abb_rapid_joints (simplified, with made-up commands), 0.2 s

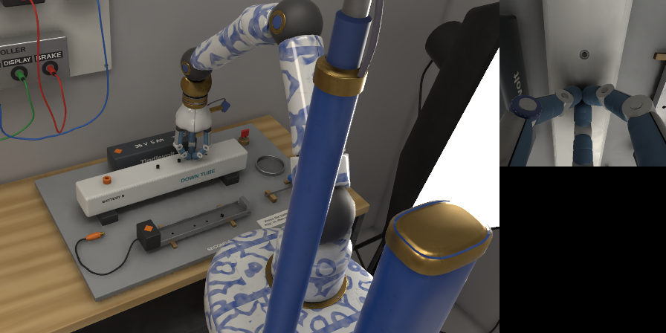R joints 15 37 23 100 -19 47 -139, 538 15 940, 0 0 -100, -91 41 0, 3, tips 0 -10 147, 8 3 146, -9 5 147. Torso joints 582. Base. Camera -475 548 1797, 65 -46 -61, -50 -86 11
MoveAbsJ [15.0,37.4,22.6,99.9,-19.1,46.5,-139.1], v10, fine, tool0;
g_MoveTo 3.0;
Set_thumb [0.0,-9.7,147.1];
Set_index [8.2,3.3,145.8];
Set_middle [-8.6,5.1,146.7];
Set_torso [581.8];
Set_base [0.0,0.0,0.0];

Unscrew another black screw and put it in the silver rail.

MoveAbsJ [15.9,37.0,23.8,100.0,-19.7,47.0,-142.6], v30, fine, tool0;
g_MoveTo 0.0;
Set_thumb [0.0,-3.7,144.1];
Set_index [2.2,0.3,142.8];
Set_middle [-1.7,1.7,143.3];
Set_base [-0.1,0.1,0.0];
